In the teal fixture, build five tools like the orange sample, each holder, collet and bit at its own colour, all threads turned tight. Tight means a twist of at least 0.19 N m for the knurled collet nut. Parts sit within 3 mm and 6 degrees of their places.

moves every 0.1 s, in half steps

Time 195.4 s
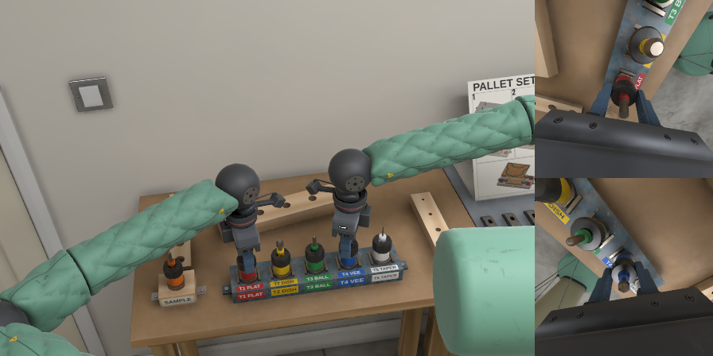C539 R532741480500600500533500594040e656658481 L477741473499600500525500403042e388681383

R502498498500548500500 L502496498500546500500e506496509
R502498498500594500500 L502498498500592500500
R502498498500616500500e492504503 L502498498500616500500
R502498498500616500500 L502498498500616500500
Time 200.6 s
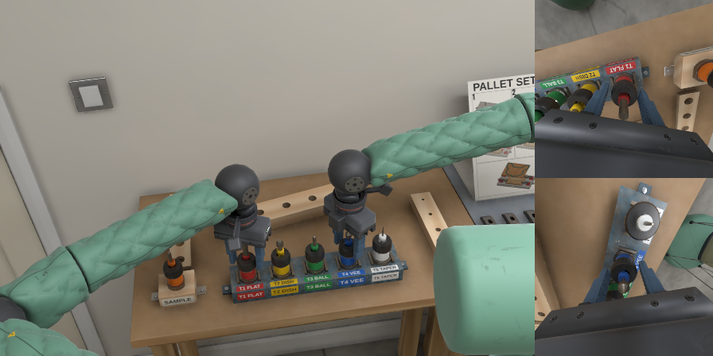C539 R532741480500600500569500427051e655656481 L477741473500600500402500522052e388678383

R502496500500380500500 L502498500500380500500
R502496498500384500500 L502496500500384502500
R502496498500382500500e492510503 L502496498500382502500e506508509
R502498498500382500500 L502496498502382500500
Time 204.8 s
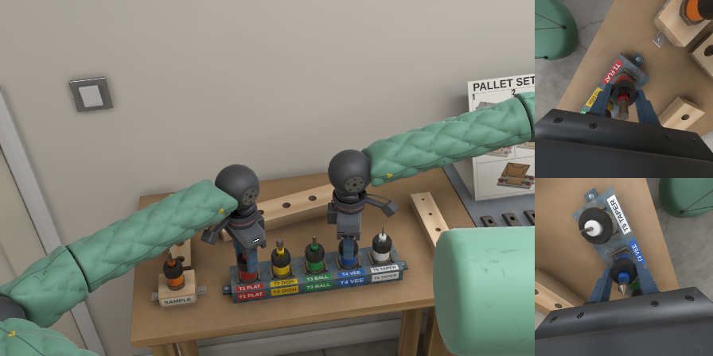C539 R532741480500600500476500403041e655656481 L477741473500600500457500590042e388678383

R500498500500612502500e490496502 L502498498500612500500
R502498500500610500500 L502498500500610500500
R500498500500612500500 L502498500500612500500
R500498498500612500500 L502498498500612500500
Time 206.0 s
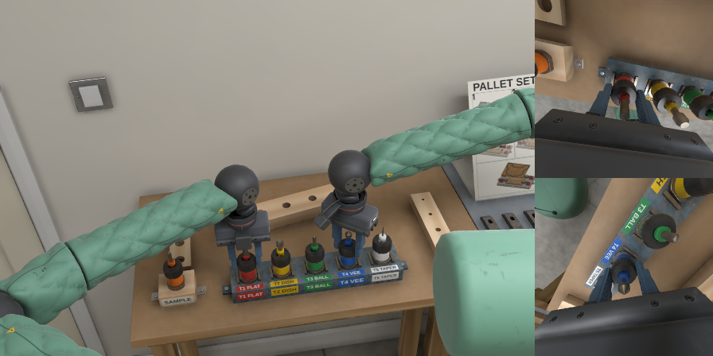C539 R532742480500600500418500558041e654653480 L477742473500600500600500507042e388675383

R502496500500524500500 L502498498500524502500
R500496498500514500500 L502498498500516500500
R502498498500500500500 L502498498500500500500
hold
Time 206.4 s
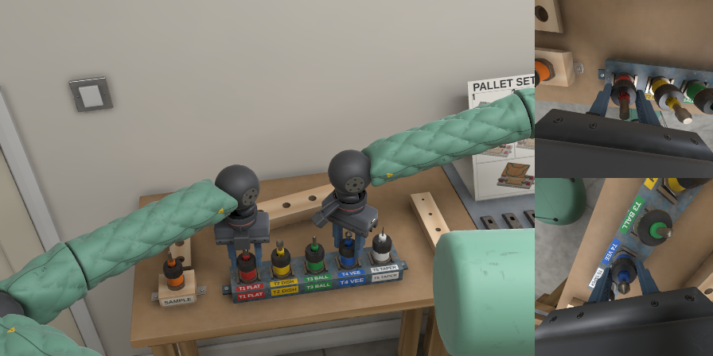C539 R532742480500600500421500562041e654653480 L477742473500600500600500501042e388675383

hold
hold
hold
L502496498500512500500
L502496498500524500500
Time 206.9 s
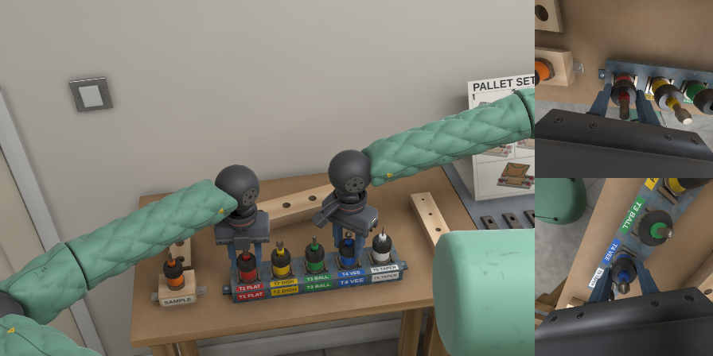C539 R532742480500600500421500562041e654653480 L477742473500600500600500498042e388676383

L502496498500532500500
L502496500500534500500
L502498500500526500500
L502498498500518500500
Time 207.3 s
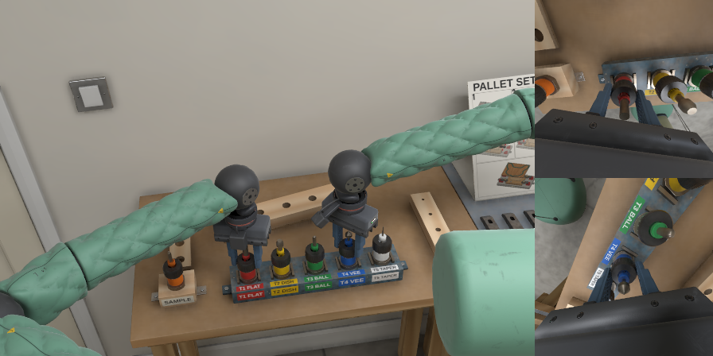C539 R532742480500600500421500562041e654653480 L477742473500600500598500478042e388676384

L502498498500512500500
L502498498500512500500
L502498498500512500500
L502496498500510502500
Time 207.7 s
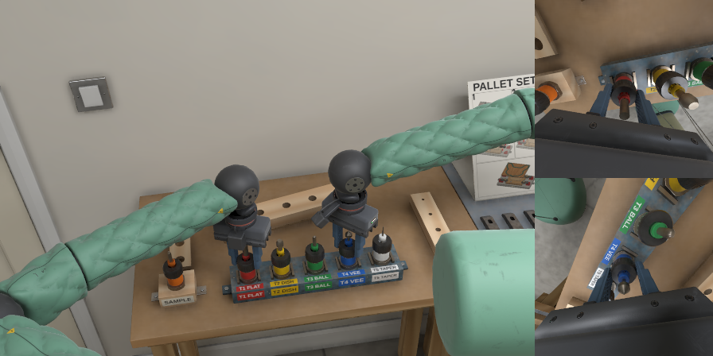C539 R532742480500600500421500562041e654653480 L477742473500600500595500470041e388676383

L502496500500506500500
hold
hold
R502496498500500500517 L502496500500502500518
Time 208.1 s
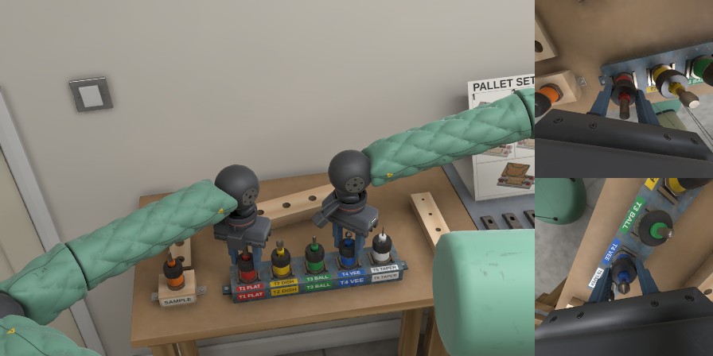C539 R532742480500600500421500562041e654653480 L477742473500600500595500468041e388676383

hold
hold
L502496498
hold
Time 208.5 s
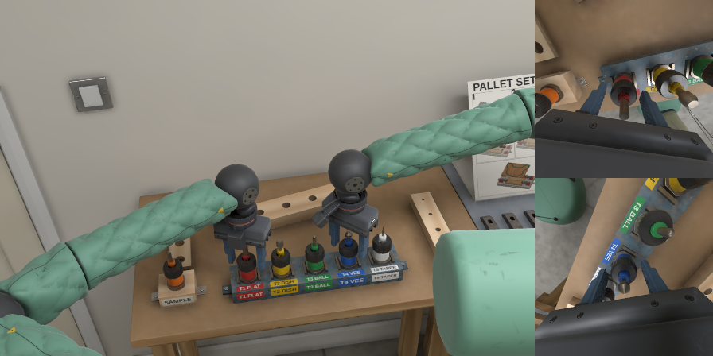C539 R533741480500600500421500562058e654653480 L477741473500600500595500467059e388676384

R502494500 L502494498
R502484500 L502484498
R502468498 L502468498
R502438498e496498499 L502438498e505474505
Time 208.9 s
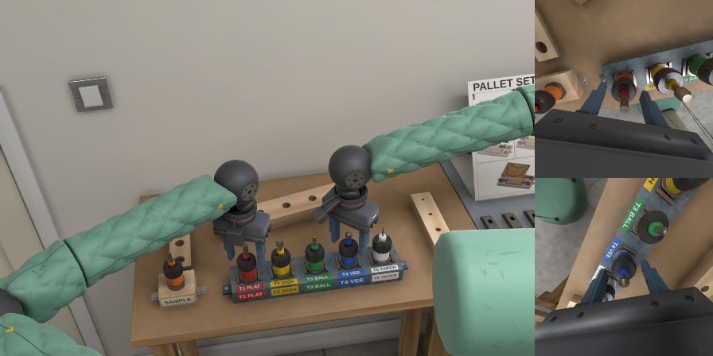C539 R533737480500600500421500562058e655652480 L477737473500600500594500467059e388675383

R502412498e503464491 L501412496e503460508
R502398489e504452489 L502396489
R502390477e504446487 L505392479
R507404454e502458488 L507402456
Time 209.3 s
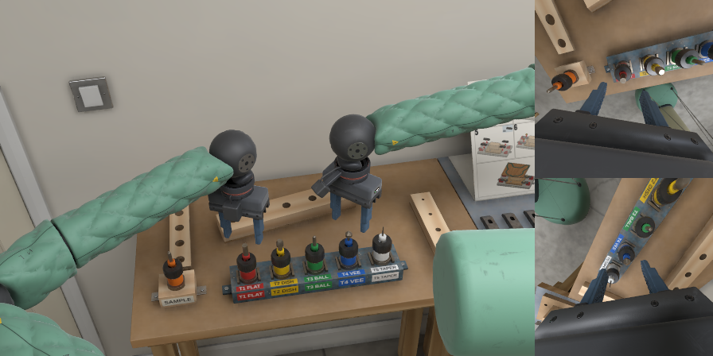C539 R533717478500600500421500562058e657642477 L477717471500600500595500467059e388665382

R508412440 L508412438
R509426434 L509426432
R508438440 L508438440
R507458456 L507456458
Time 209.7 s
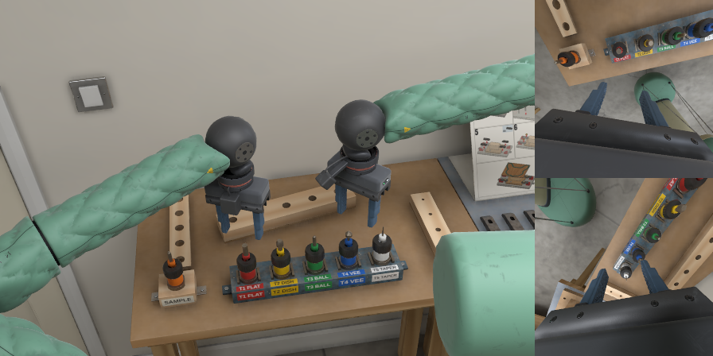C539 R534703465500600501421500562058e659634474 L478703458500600501595500467059e385659375

R506474475 L506474475
R504488489 L502488489
L501494496
hold
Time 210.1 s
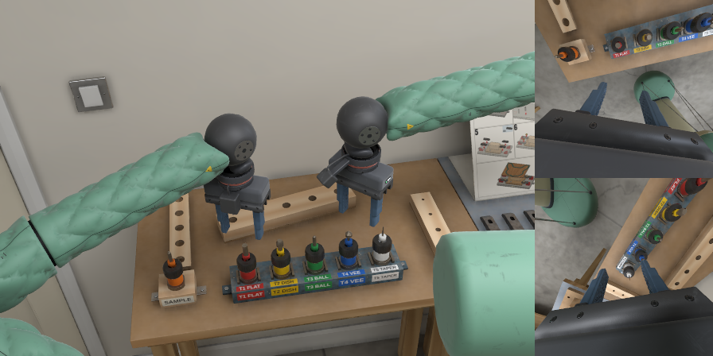C539 R535701463500600500421500562058e660632473 L479701456500600500594500467059e384657374

hold
hold
hold
hold
R502498498
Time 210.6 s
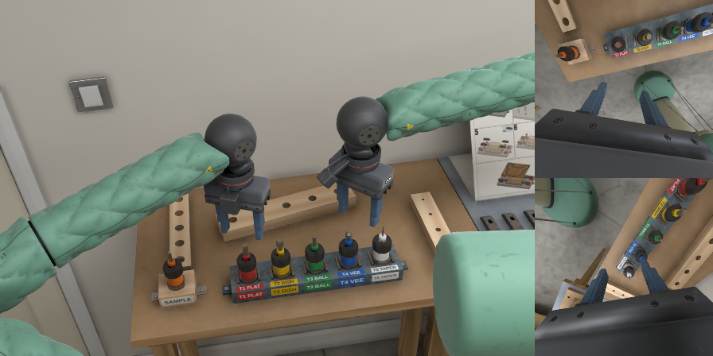C539 R535701463500600500421500562058e660632473 L479701456500600500595500467059e384657373

hold
hold
hold
hold
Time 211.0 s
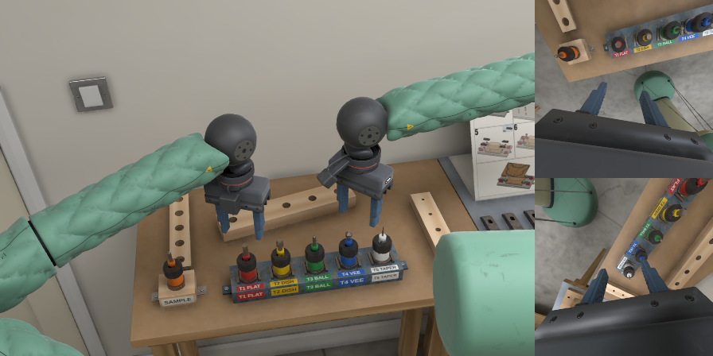C539 R535701463500600500421500562058e660632473 L479701456500600500594500467059e384657374

done
